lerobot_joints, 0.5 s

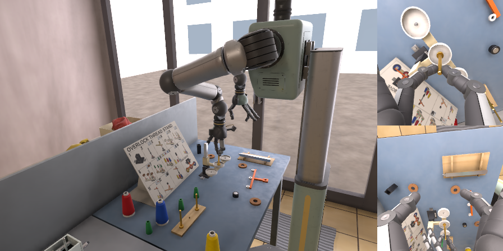R joints 91 69 -116 136 -72 -17 -26, 324 -303 247, 0 0 -100, -100 0 0, 69, tips 0 -44 145, 23 103 129, 0 43 147, -23 100 132. L joints 73 7 -112 109 -73 -25 151, 321 -3 151, 3 1 -100, -76 65 -1, 4, tips 0 11 145, 23 -101 130, 0 -10 146, -23 -101 131. Torso joints 925. Base. Camera -169 1039 701, 51 -80 -33, -85 -52 -5
{"right_j1.pos": 91.4, "right_j2.pos": 68.5, "right_j3.pos": -116.5, "right_j4.pos": 135.7, "right_j5.pos": -71.6, "right_j6.pos": -17.4, "right_j7.pos": -25.8, "right_grip.pos": 55, "right_thumb_x.pos": 0.0, "right_thumb_y.pos": -44.4, "right_thumb_z.pos": 144.8, "right_index_x.pos": 23.0, "right_index_y.pos": 102.5, "right_index_z.pos": 129.3, "right_middle_x.pos": 0.0, "right_middle_y.pos": 42.5, "right_middle_z.pos": 146.7, "right_ring_x.pos": -23.0, "right_ring_y.pos": 99.9, "right_ring_z.pos": 131.6, "left_j1.pos": 73.2, "left_j2.pos": 7.2, "left_j3.pos": -112.2, "left_j4.pos": 108.9, "left_j5.pos": -73.0, "left_j6.pos": -25.1, "left_j7.pos": 151.0, "left_grip.pos": 3, "left_thumb_x.pos": 0.0, "left_thumb_y.pos": 11.0, "left_thumb_z.pos": 145.0, "left_index_x.pos": 23.0, "left_index_y.pos": -101.3, "left_index_z.pos": 130.2, "left_middle_x.pos": 0.0, "left_middle_y.pos": -10.3, "left_middle_z.pos": 146.3, "left_ring_x.pos": -23.0, "left_ring_y.pos": -100.6, "left_ring_z.pos": 130.9, "t1.pos": 925.2, "forward.pos": 0.0, "left.pos": 0.0, "turn_left.pos": 0.0}

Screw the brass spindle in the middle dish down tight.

{"right_j1.pos": 91.2, "right_j2.pos": 68.5, "right_j3.pos": -116.6, "right_j4.pos": 135.7, "right_j5.pos": -71.5, "right_j6.pos": -17.6, "right_j7.pos": -25.9, "right_grip.pos": 55, "right_thumb_x.pos": 0.0, "right_thumb_y.pos": -44.0, "right_thumb_z.pos": 144.8, "right_index_x.pos": 23.0, "right_index_y.pos": 102.0, "right_index_z.pos": 129.6, "right_middle_x.pos": 0.0, "right_middle_y.pos": 42.6, "right_middle_z.pos": 146.7, "right_ring_x.pos": -23.0, "right_ring_y.pos": 103.1, "right_ring_z.pos": 128.5, "left_j1.pos": 79.4, "left_j2.pos": 3.8, "left_j3.pos": -119.4, "left_j4.pos": 109.8, "left_j5.pos": -65.3, "left_j6.pos": -21.2, "left_j7.pos": 97.1, "left_grip.pos": 0, "left_thumb_x.pos": 0.0, "left_thumb_y.pos": -2.4, "left_thumb_z.pos": 138.9, "left_index_x.pos": 23.0, "left_index_y.pos": -89.1, "left_index_z.pos": 139.6, "left_middle_x.pos": 0.0, "left_middle_y.pos": 9.2, "left_middle_z.pos": 137.1, "left_ring_x.pos": -23.0, "left_ring_y.pos": -88.4, "left_ring_z.pos": 140.2, "t1.pos": 926.6, "forward.pos": 0.0, "left.pos": 0.0, "turn_left.pos": 0.0}
